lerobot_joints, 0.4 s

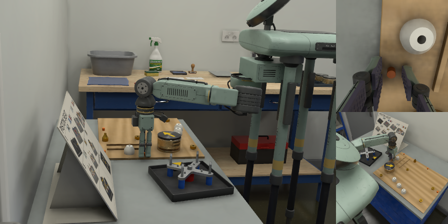R joints -76 102 86 103 -103 -91 -33, 681 191 880, 0 0 -100, 8 -100 0, 27. Torso joints 617. Base. Camera 874 1636 1415, -18 -95 -25, -98 18 5
{"j1.pos": -75.6, "j2.pos": 102.2, "j3.pos": 86.3, "j4.pos": 103.5, "j5.pos": -102.8, "j6.pos": -90.7, "j7.pos": -32.9, "grip.pos": 22, "t1.pos": 617.0, "forward.pos": 0.0, "left.pos": 0.0, "turn_left.pos": 0.0}

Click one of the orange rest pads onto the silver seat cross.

{"j1.pos": -75.6, "j2.pos": 102.2, "j3.pos": 86.3, "j4.pos": 103.4, "j5.pos": -102.8, "j6.pos": -90.7, "j7.pos": -32.9, "grip.pos": 0, "t1.pos": 617.0, "forward.pos": 0.2, "left.pos": 0.2, "turn_left.pos": 0.0}
